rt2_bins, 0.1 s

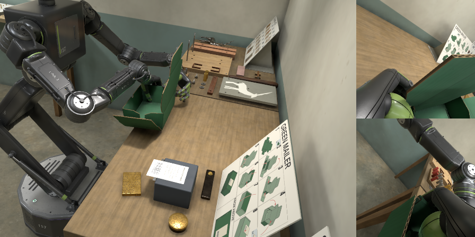R 441 103 847, 25 12 -96, -6 99 11, 17, tips 17 23 124, 25 54 123, 4 56 123, -12 64 120, -28 88 110. L 561 86 902, -19 -94 -29, -97 13 22, 52, tips 16 14 122, 21 -54 126, 5 -51 126, -12 -76 122, -27 -89 109. Base. Camera 776 -1059 1507, -14 83 -54, 97 23 10

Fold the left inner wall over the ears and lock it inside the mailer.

0 128 128 128 128 128 128 255 128 130 127 128 127 129 128 127 128 128 128 128 128 129 128 128 128 128 128 128 128 118 128 128 128 128 128 128 128 128 128 128 128 128 128 128 128 128 128 128
